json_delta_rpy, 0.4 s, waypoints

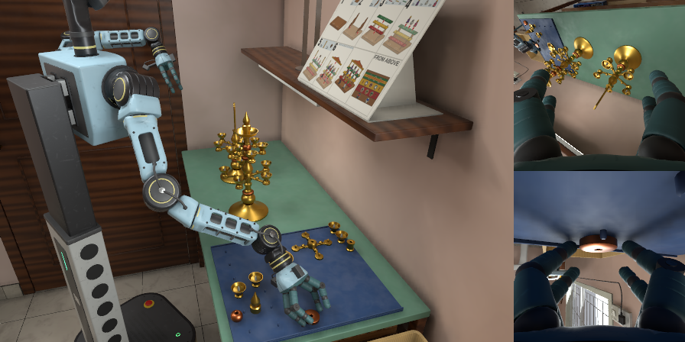R 198 -759 35, -2 -79 -61, 100 -3 0, 51, tips 19 -33 131, 19 34 131, -19 34 131, -19 -34 131. L 460 199 421, -2 -59 -81, 56 66 -50, 112, tips 19 66 131, 19 -66 131, -19 -66 131, -19 66 131. Base. Camera -369 -1130 782, 63 63 -45, 71 -71 -1

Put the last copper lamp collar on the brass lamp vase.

{"right": {"position": {"x": -0.2, "y": 1.8, "z": -4.0}, "rotation": {"roll": 0.1, "pitch": -0.5, "yaw": 1.3}, "grip": 0.20, "thumb": {"thumb_x": -0.5, "thumb_y": 10.0, "thumb_z": -0.2}, "index": {"index_x": 0.0, "index_y": -15.0, "index_z": -0.7}, "middle": {"middle_x": 0.0, "middle_y": -14.1, "middle_z": -0.4}, "ring": {"ring_x": 0.0, "ring_y": 15.3, "ring_z": -0.4}}, "left": {"position": {"x": -0.4, "y": 1.0, "z": 0.0}}, "base": {"forward": -0.1, "left": -0.1, "turn_left": 0.0}}
